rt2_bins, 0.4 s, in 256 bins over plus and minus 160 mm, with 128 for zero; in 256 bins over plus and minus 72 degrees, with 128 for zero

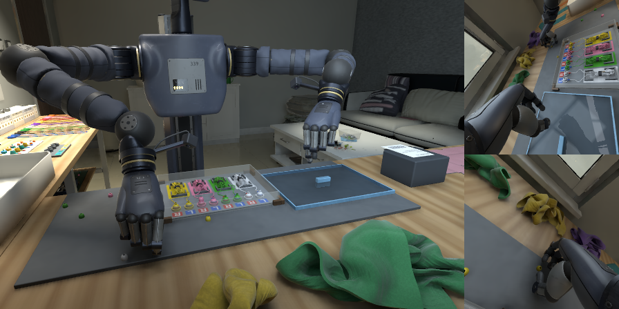R 651 -155 12, 0 0 -100, 100 0 0, 11, tips 17 28 106, 18 66 108, 7 43 74, -10 40 66, -21 39 60. L 529 238 103, 0 0 -100, -64 77 0, 7, tips 15 -31 125, 16 -63 126, 6 -43 74, -10 -40 66, -21 -39 59. Base. Camera 1110 -147 324, -91 28 -30, 29 96 -2

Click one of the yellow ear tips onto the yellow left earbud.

0 128 128 123 128 128 128 229 128 130 128 128 126 128 128 128 128 128 128 128 128 128 128 128 128 128 128 128 128 236 128 128 128 128 128 128 128 128 128 128 128 128 128 128 128 128 128 128
